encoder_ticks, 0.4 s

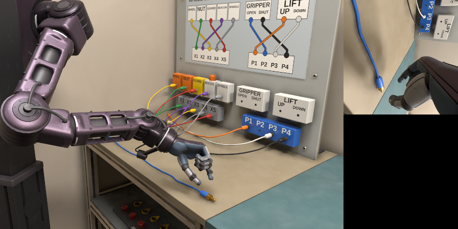R joints -55 2 52 122 -9 -46 2, 13 -535 52, -45 -61 -66, 81 -59 0, 17, tips 12 19 104, 13 60 105, 5 36 62, -8 34 56, -18 33 50. Torso joints 760. Base. Camera -652 -627 408, 93 25 -28, 26 -97 1
1421,2069,2639,3439,1944,1529,2073,17,12,19,104,13,60,105,5,36,62,-8,34,56,-18,33,50,760,0,0,2048

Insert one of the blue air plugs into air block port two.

1433,2069,2635,3423,1935,1537,2073,17,12,19,104,13,60,105,5,37,62,-8,33,56,-17,33,49,760,0,0,2048
